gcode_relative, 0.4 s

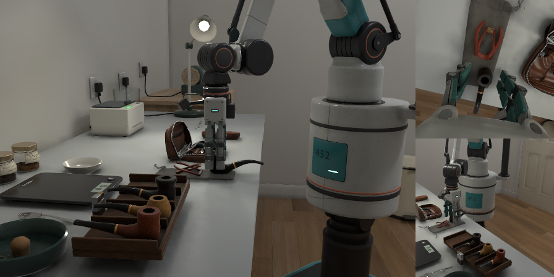R 532 -51 42, 0 0 -100, -65 -76 0, 69. Camera 1130 733 315, -58 -79 -22, -81 59 0

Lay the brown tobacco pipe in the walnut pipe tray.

G91 G1 X0.3 Y-0.2 Z-0.1 A-0.2 B-0.1 C0.0 S31.0
